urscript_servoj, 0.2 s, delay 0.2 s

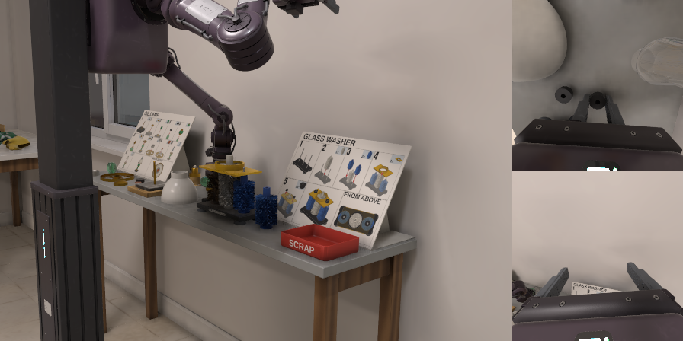R joints -11 66 50 144 -66 -16 -73, 475 -282 1357, 92 23 -32, 26 -96 5, 110. L joints 62 17 -114 42 -49 4 22, 530 210 761, 0 0 -100, 98 -17 0, 28. Torso joints 873. Base. Camera -641 -1403 1221, 62 76 -18, 77 -63 1
servoj([-0.1908, 1.1480, 0.8754, 2.5138, -1.1588, -0.2745, -1.2803]) # right
rq_move(0) # right
servoj([1.0883, 0.2997, -1.9878, 0.7375, -0.8533, 0.0617, 0.3868]) # left
rq_move(190) # left
set_torso([0.873])
set_base([0.000, 0.000, 0.0000])

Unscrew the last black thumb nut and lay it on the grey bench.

servoj([-0.1910, 1.1518, 0.8706, 2.5114, -1.1538, -0.2765, -1.2810]) # right
servoj([1.0723, 0.2793, -1.9923, 0.6950, -0.8432, 0.0754, 0.3769]) # left
rq_move(212) # left
